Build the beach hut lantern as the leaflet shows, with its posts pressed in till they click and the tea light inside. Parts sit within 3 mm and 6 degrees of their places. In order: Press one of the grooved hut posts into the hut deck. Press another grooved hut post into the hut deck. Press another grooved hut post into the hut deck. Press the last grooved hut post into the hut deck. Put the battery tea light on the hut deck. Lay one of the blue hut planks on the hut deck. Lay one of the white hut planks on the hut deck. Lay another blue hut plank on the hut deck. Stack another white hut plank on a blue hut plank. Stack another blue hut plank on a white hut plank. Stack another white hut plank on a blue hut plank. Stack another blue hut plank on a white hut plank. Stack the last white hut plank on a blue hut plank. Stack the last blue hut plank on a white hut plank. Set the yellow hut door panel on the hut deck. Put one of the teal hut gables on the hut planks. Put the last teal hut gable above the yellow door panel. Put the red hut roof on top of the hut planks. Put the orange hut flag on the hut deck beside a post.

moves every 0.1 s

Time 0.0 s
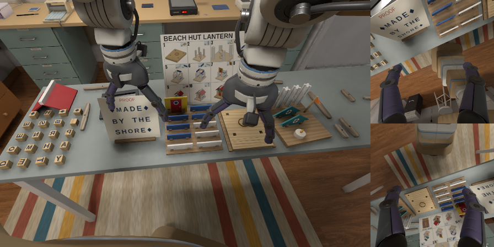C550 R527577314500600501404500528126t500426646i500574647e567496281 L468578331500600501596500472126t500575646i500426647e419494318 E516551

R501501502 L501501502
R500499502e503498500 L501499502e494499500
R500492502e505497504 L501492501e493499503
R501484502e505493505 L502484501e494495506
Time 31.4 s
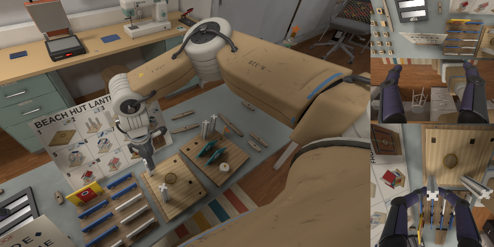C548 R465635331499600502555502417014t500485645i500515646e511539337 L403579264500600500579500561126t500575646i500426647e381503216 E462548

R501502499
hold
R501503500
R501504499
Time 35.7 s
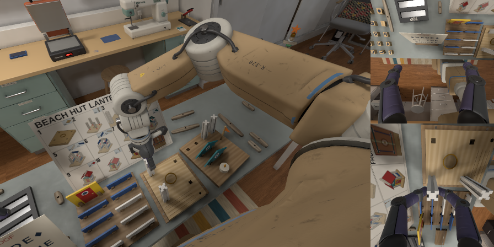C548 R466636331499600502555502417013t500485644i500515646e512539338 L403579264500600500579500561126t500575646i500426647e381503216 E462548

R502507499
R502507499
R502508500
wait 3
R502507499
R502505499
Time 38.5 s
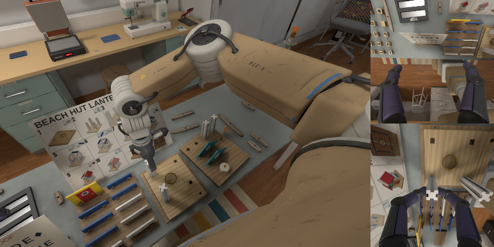C548 R466637331499600502555502417015t500483645i500515646e512540338 L403579263500600500579500561126t500575646i500426647e381503216 E462548

R501504500
R501505499
R501505499
R501506499
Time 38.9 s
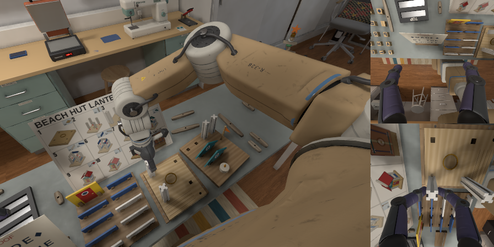C548 R466638331499600502555502417015t500483645i500515646e512541337 L403579263500600500579500561126t500575646i500426647e381503216 E462548

R501508500t500514494i500480491
R502508500t500517493i500476489
R503508499t500519492i500473487
R503508499t500521490i500470484
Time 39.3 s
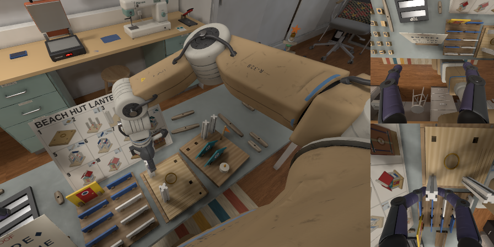C548 R466639331499600502555502417014t500484645i500514645e512541338 L403579264500600500579500561126t500575646i500426647e381503216 E462548

R503508499t500524488i500467482
Ri500466481
R504508499i500465480
hold
R501501500500500500500
hold
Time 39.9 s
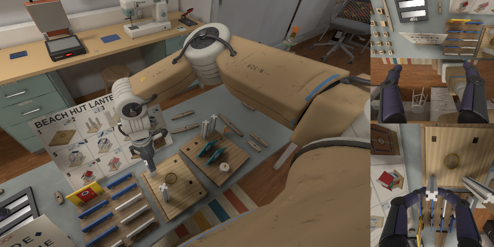C548 R465638331499600502555502417013t500484645i500514645e512541337 L403579264500600500579500561126t500575646i500426647e381503216 E462548

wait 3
R501501499
R501500499t500518492i500472486
Rt500506498i500490497
Rt500499500i500501500
Rt500497500i500503500
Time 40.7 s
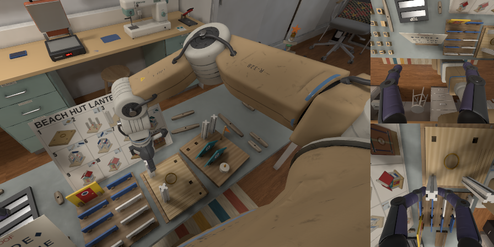C548 R466638331499600502555502417015t500483645i500515646e512541337 L403579263500600500579500561126t500575646i500426647e381503216 E462548

Rt500496500i500505500
Rt500494500i500507500
Ri500507501
Rt500497501i500505501
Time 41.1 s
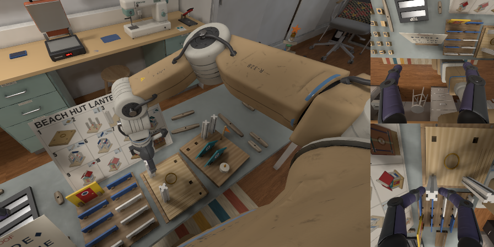C548 R466638331499600502555502417029t500477645i500522646e512541337 L403579263500600500579500561126t500575646i500426647e381503216 E462548

hold
hold
R502484500
R505470503
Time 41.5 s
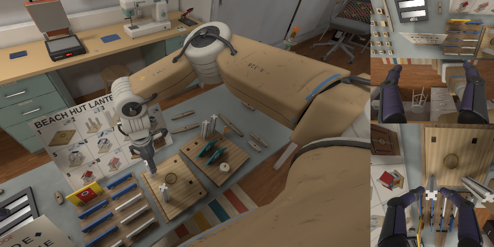C548 R466636331499600502555502417032t500476646i500524647e512539338 L403579263500600500579500561126t500575646i500426647e381503216 E462548

R516470512500499500500
R528479522500498500500t500496500i500504500
R536489529499498500500
R540495533499497499500
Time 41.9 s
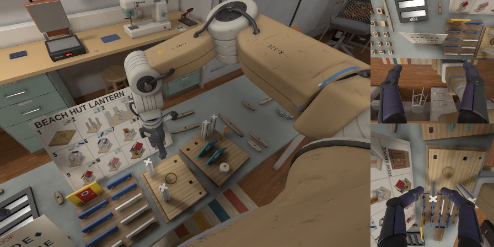C548 R476626340498600502557502418037t500473646i500526647e525532344 L403579263500600500579500561126t500575646i500426647e381503216 E462548

R541498534500497499500
R542499534500497499500
R542499534500497499500e535492507
R541498533499497499500
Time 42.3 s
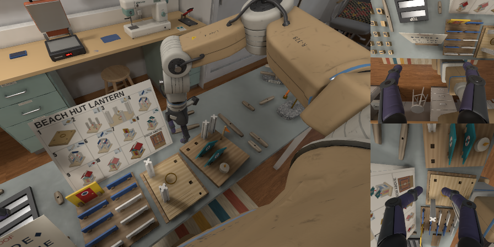C548 R494625355499600501561501421040t500472646i500528647e541530349 L403579263500600500579500561126t500575646i500426647e381503216 E462548

R542498534500497500500
R541499533500497500500
R539500532500497499500
R536502530500497499500
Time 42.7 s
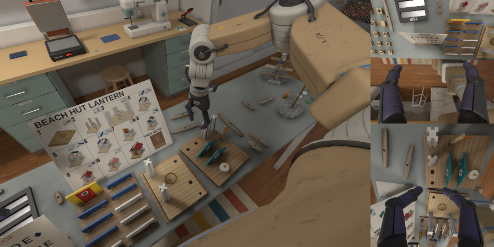C548 R509624368499600500564501423040t500472646i500528647e555529349 L403579263500600500579500561126t500575646i500426647e381503216 E462548

R529509523
R519515515
R509511506501499500500
R503504501
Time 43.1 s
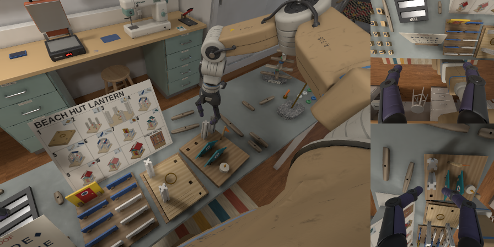C548 R520628377500600500566500425040t500472646i500528647e558531349 L403579263500600500579500561126t500575646i500426647e381503216 E462548

hold
hold
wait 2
R499500498
R499500497
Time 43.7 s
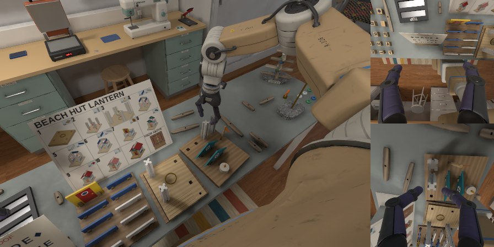C548 R520628377500600500566500425040t500472646i500528647e559531349 L403579263500600500579500561126t500575646i500426647e381503216 E462548

hold
hold
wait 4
R500511500
R500520500499500499500t500505500i500495500
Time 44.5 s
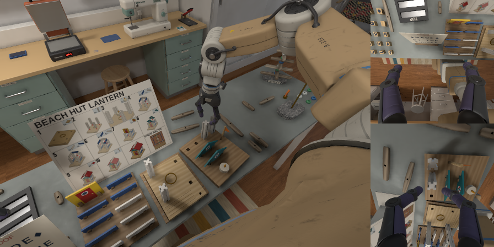C548 R520630377500600500566500425040t500472646i500528647e558532349 L403579263500600500579500561126t500575646i500426647e381503216 E462548

R500523500
R500521499t500505500i500495500
R501513499t500505500i500495500
Rt500505500i500495500
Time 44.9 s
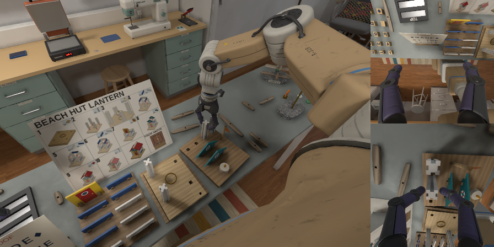C548 R520638378501600499566499425028t500478646i500522647e555537349 L403579263500600500579500561126t500575646i500426647e381503216 E462548

Rt500505500i500495500
Rt500505500i500495500
Rt500505500i500495500
Rt500501500i500499500
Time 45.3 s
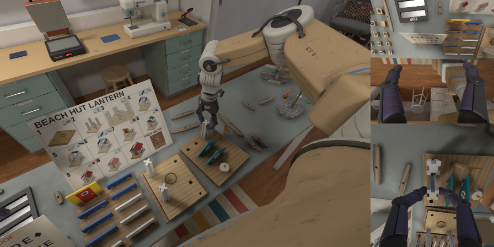C548 R520638378501600499566499425019t500483646i500518647e555537350 L403579263500600500579500561126t500575646i500426647e381503216 E462548

R500498498t500510496i500485494
R500484498t500519491i500471486
R498470496t500526486i500463478e504478500
R488466485500501500500
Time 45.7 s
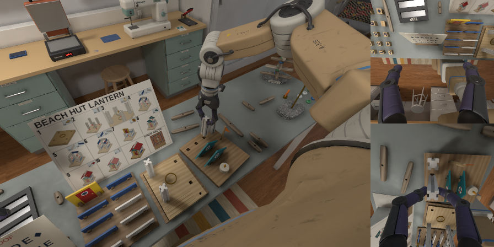C548 R519629376500600500566500425014t500485645i500515646e557533349 L403579263500600500579500561126t500575646i500426647e381503216 E462548

R478469473500502500500t500526487i500464479
R474478463500503500500t500525487
R473486456499504500500
R476494452499504499500
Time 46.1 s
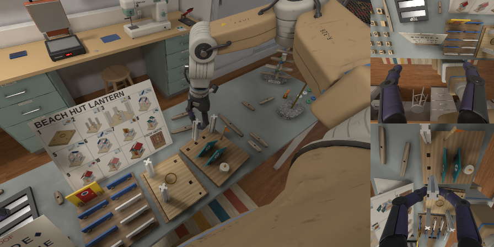C548 R508620360500600500562500422014t500485645i500516646e555527349 L403579263500600500579500561126t500575646i500426647e381503216 E462548

R480501448499504499500
R486508447499504500500
R492514447499504500500e482505500
R497517448499503500500
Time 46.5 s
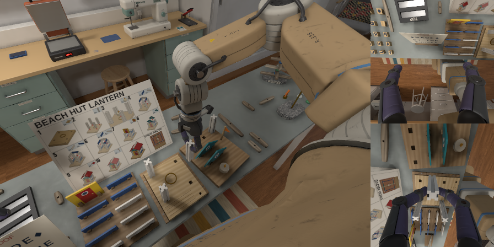C548 R502624338501600500558499419014t500485645i500516646e548529349 L403579263500600500579500561126t500575646i500426647e381503216 E462548

R501518450499503500500
R503522462
R504523476499502500500
R503516488
